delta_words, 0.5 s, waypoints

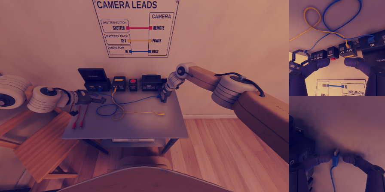R 117 557 457, -24 94 25, 22 30 -93, 24, tips 0 -21 130, 0 20 130. L -239 412 337, 35 70 62, -87 0 49, 29, tips 0 23 130, 0 -23 131. Base. Head 0 50. Camera 565, 0 77 64, 100 0 0

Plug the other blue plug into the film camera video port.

R right 0 tipaway 0 close 11t500505500i500493500 L right 0 open 5t500503500i500498500 B500500500
